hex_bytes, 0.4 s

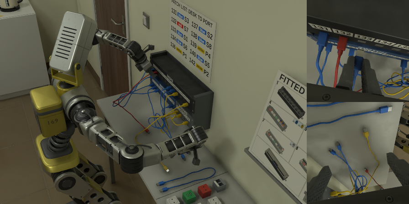R 125 1060 1130, -22 85 48, -90 0 -43, 100. L -10 956 1625, 45 87 21, 43 0 -90, 14. Base. Camera 1245, 0 57 82, 100 0 0

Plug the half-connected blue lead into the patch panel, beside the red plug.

80080080080080080018081B801845800800800FFF800800800
